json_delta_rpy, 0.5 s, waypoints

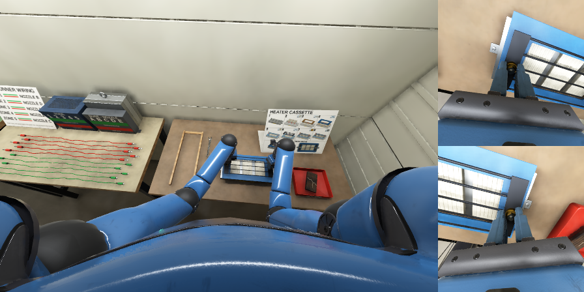R 437 -340 95, 0 0 -100, 27 -96 0, 19. L 478 -80 97, 0 0 -100, -2 -100 0, 18. Base. Camera 100 -5 893, 53 -4 -85, -7 -100 0

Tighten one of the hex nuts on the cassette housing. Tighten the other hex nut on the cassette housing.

{"right": {"position": {"x": -0.1, "y": -0.2, "z": 3.8}, "rotation": {"roll": 0.0, "pitch": 0.0, "yaw": 0.4}, "grip": 0.32}, "left": {"position": {"x": 0.3, "y": 0.2, "z": 3.2}, "rotation": {"roll": 0.0, "pitch": -0.1, "yaw": 0.2}, "grip": 0.31}, "base": {"forward": 0.0, "left": 0.2, "turn_left": 0.0}}
